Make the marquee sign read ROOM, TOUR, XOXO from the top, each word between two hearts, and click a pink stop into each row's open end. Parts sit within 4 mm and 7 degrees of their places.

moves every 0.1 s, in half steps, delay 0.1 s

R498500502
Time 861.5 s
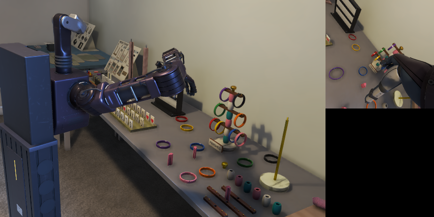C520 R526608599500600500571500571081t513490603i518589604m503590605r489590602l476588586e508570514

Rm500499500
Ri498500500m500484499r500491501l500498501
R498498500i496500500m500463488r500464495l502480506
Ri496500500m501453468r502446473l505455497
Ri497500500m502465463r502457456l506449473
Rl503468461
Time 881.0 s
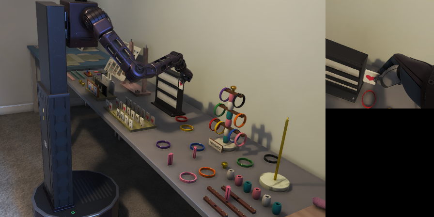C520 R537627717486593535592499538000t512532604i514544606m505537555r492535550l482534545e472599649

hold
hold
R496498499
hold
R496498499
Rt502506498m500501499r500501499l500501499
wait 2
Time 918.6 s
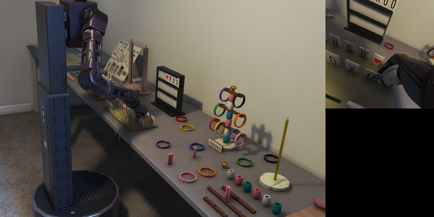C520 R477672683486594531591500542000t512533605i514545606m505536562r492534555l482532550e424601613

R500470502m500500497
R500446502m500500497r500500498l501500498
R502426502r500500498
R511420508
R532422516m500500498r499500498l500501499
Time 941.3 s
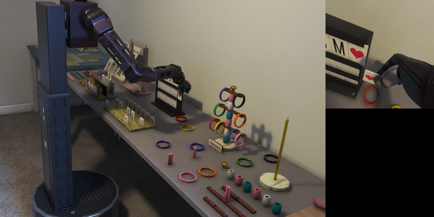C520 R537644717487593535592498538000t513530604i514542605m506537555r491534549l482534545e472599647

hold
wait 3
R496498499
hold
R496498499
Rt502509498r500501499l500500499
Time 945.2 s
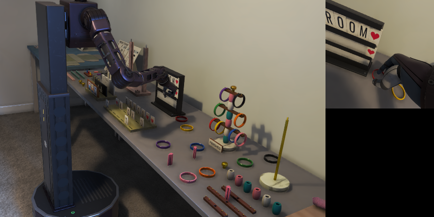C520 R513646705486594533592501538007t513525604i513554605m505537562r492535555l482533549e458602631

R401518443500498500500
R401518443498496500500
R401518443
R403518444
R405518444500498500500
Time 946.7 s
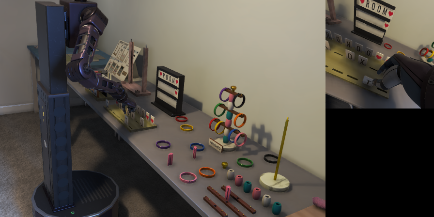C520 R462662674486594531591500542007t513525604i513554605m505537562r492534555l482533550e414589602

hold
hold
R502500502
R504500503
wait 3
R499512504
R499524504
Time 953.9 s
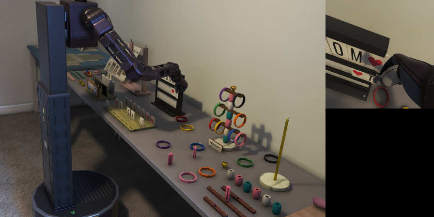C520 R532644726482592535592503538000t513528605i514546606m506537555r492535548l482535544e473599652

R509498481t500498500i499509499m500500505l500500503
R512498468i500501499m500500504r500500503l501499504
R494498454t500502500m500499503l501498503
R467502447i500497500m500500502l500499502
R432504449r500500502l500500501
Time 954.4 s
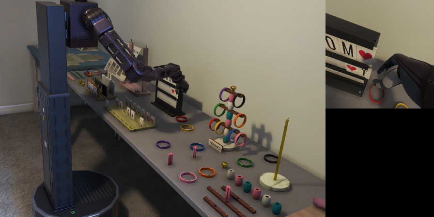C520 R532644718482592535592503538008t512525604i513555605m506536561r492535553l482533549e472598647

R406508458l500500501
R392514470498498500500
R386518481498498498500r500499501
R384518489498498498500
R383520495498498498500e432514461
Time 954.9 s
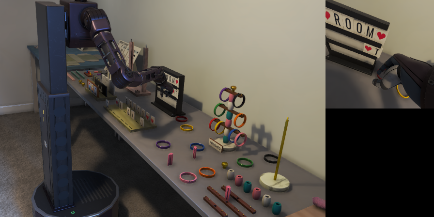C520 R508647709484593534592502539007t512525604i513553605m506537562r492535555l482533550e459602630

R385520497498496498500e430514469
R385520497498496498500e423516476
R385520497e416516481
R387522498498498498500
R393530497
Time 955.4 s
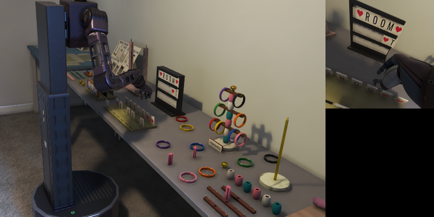C520 R479652708485593532591501540007t512525604i513553605m506537562r492534555l482533550e439606623

R409536498498496498500
R437536501
R465534502
R486524501
R496516501
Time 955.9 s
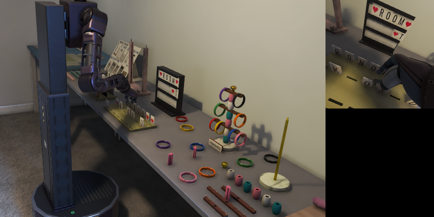C520 R462660707486594531591500542007t512525604i513553605m506537562r492534555l482533550e422608622

hold
hold
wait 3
R504500503
hold
hold
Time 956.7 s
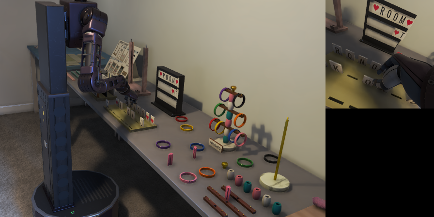C520 R462662707486594531591500542007t512525604i513553605m506537562r492534555l482533550e421608622

hold
R500512502
R500524502
R499532504498500500500
R499536504
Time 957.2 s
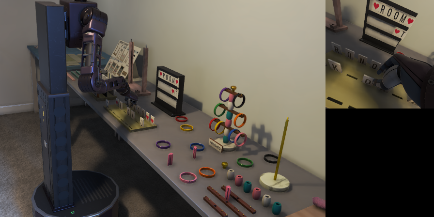C520 R462664707486594531591500542007t512525604i513553605m506537562r492534555l482533550e421608623

R498534502
R498528502t500504500i500495500
R500518502
R500510502t500504500i501495500
Rt500504500i501494500
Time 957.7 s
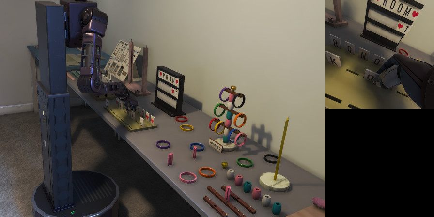C520 R462671708486594531591500542003t513528604i513550606m506537562r492534555l482533550e420610626

Rt500504500i501495500
Rt500504500i501495499m500500501
Rt500502500i500497499
Rt501504498i501494498m499500500
R500490502t501507497i501492497m500500497r500500497l500500498
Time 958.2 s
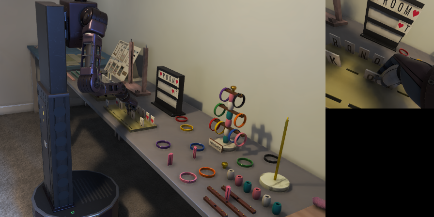C520 R462672708486594531591500542000t513531605i514545606m506537562r492534555l482533550e420610626

R500474502l501500498
R500454502i501493498m500500497e511490482
R500434502m500500497r500500498l501500498
R512426500r500500498
R531430499
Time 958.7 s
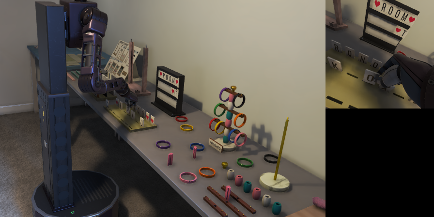C520 R462663708486594531591500542000t513532604i514544606m505537559r492534552l483533547e422608623

R559444499502502500500m500500498r500501498l500501498
R586462497
R604474497502502500500
R612480498
R612482498502502500500
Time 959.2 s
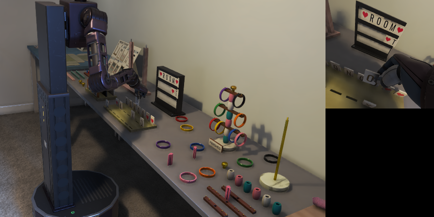C520 R475651707486594532591500541000t513532604i514544606m505537556r492535550l482534545e436605621

R613482496502504500500
R611482496
R610482498
R611484504502502498500
R612486510
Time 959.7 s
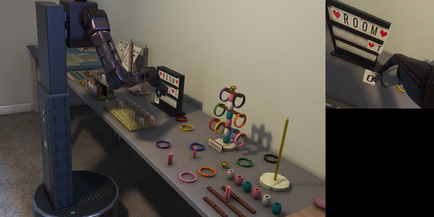C520 R507646706486593533592500540000t513532604i514544606m505537556r492535549l482534545e455600625

R606488521
R599490534500502500500
R580494539
R557496535
R534498525
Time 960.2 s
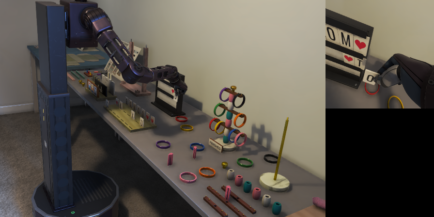C520 R533644711486593535592500538000t513532604i514544606m505537556r492535549l482534545e470597639

R516500515
R507500507
hold
hold
hold
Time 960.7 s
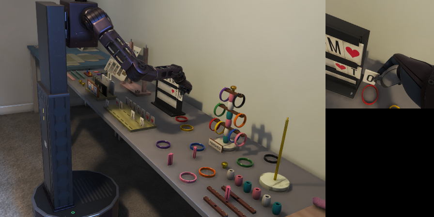C520 R538644715486593535592499538000t513532604i514544606m505537556r492535549l482534545e474596645

hold
hold
R494496499
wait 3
R497500508505502495500
R491500515508504489500
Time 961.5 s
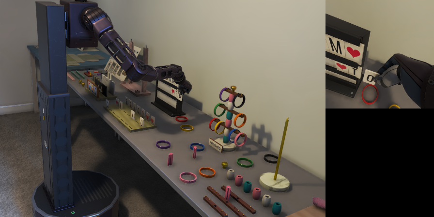C520 R537644715487593535592499538000t513532604i514544606m505537556r492535549l482534545e473596644

R485500524
R482498529503502494500
R480498531
R480500531
R482500529
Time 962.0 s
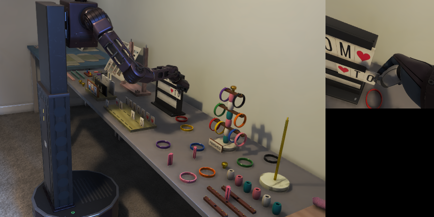C520 R535644721493592539593492536000t513532604i514544606m505537556r492535549l482534545e470600646

R483500527
R489500518
hold
hold
hold
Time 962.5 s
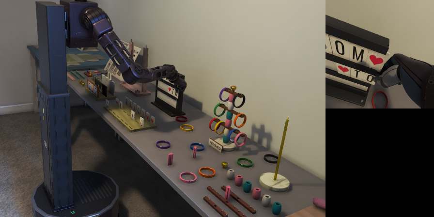C520 R532644726493592539593492536000t513532604i514544606m505537556r492535549l482534545e469601649

R498500502t500503499i500496499
Rt500499500i500499500
R495502503t500498500i500502500
R498500502t500496500i499505500
R498500500t500493500i498514501m500500502r500500501l500500501
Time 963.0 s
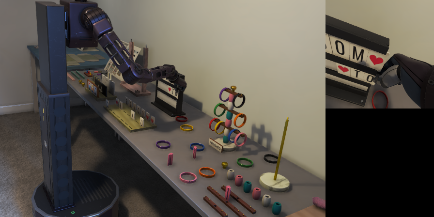C520 R532644726493592539593492536000t512530604i514544606m505537556r492535549l482534545e469602649

R501500494i499513499m500500504l500499502
R509500483t500499500i499511498m500500505r500500502l500498502
R514498470i500502498m500500504l500499502
R498498457i500499499r499500502e502486458
R473500446i500498500l500500501e485492438
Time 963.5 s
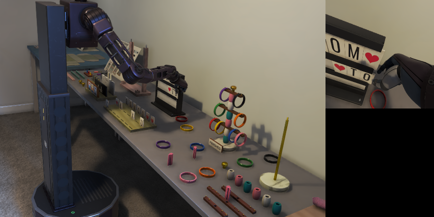C520 R533644723493592539593492536008t512525604i513556605m505537561r492535551l482532547e469601647

R441504443500498502500i500498500m500500501r500500502l500500501
R419508441l500500501
R412514435498498502500r500500502l500500501
R413516429496498501500l500500501
R418518426495496503500
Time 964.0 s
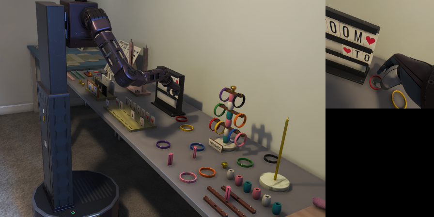C520 R520646708492592538593493537006t512526604i513553605m505536562r492535554l482532549e460600629

R422520425r500499501l501500501
R425522423495496503500
R425522423495496503500
R425522423495496503500
R425524423495496503500
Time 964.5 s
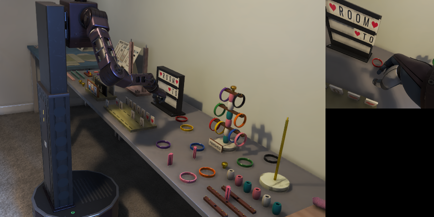C520 R500651688489593534592496539006t512526604i513553605m505536562r492534555l482532550e447593610

R433530431495496503500
R442536441
R460536462498498502500
R479532480
R493522495
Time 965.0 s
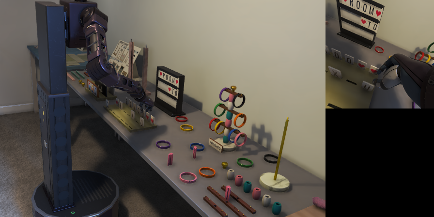C520 R484658671486594532591499542006t512526604i513553605m505536562r492534555l482532550e435585600

R498514500
hold
hold
hold
hold
hold
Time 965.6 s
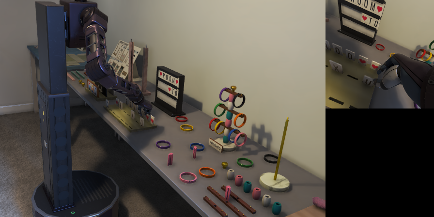C520 R483662670486594531591500542006t512526604i513553605m505536562r492534555l483532550e435586601

R502500502
R504500503
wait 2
R500500502
hold
R500506502
R500516502
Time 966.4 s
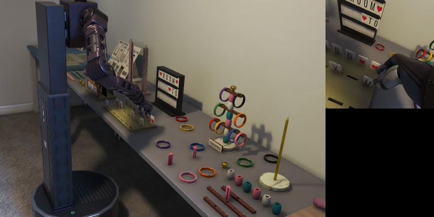C520 R484662670486594531591500542006t512526604i513553605m505536562r492534555l483532550e435586601

R499526504
R499534504
R498534502
R498530502498500500500
R500522502t500504500i500496500
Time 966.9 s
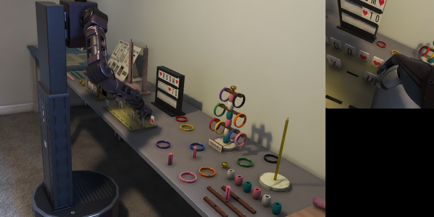C520 R484668671486594531591500542006t512526604i513553605m505536562r492534555l483532550e435590603

R500514502
R500506500t500504500i500496500
Rt500504500i500495500
hold
Rt500504500i501495500
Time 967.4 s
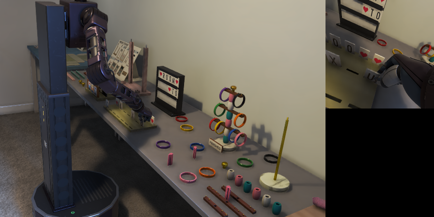C520 R484672671486594531591500542000t513531604i513548606m505536562r492534555l483532550e435592605

Rt500504500i501495499
R500496502t500501499i500497499
R500482502t501506497i501493497m500500498r500500499l500501499
R500462502m500500497r500500497l500500498
R500440502t501507498
